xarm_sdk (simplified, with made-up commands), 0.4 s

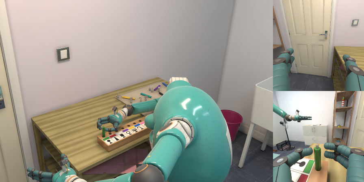R 431 -100 99, 45 89 -4, 89 -45 2, 25, tips 0 -22 130, 12 21 130, -12 21 130. L 536 332 205, 83 -55 -5, -55 -83 -6, 126, tips 0 75 145, 12 -74 147, -12 -74 147. Base. Camera 79 1145 977, 12 -89 -45, -99 -15 3
right.set_servo_cartesian([431.0, -100.3, 99.2, 153.6, -87.7, 89.4])
right.set_gripper_position(172)
right.move_thumb(0.0, -22.0, 129.5)
right.move_index(11.5, 20.6, 130.5)
right.move_middle(-11.5, 20.6, 130.5)
left.set_servo_cartesian([536.4, 331.8, 204.6, -126.8, -85.4, -86.7])
left.set_gripper_position(850)
left.move_thumb(0.0, 75.1, 145.4)
left.move_index(11.5, -74.1, 146.5)
left.move_middle(-11.5, -74.1, 146.5)
base.move(0.0, 0.0, 0.0)

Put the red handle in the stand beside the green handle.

right.set_servo_cartesian([422.1, -115.5, 112.3, 153.6, -86.9, 89.4])
right.set_gripper_position(173)
right.move_thumb(0.0, -21.9, 129.6)
right.move_index(11.5, 20.9, 130.6)
right.move_middle(-11.5, 20.4, 130.3)
left.set_servo_cartesian([536.4, 331.8, 204.5, -126.9, -85.4, -86.6])
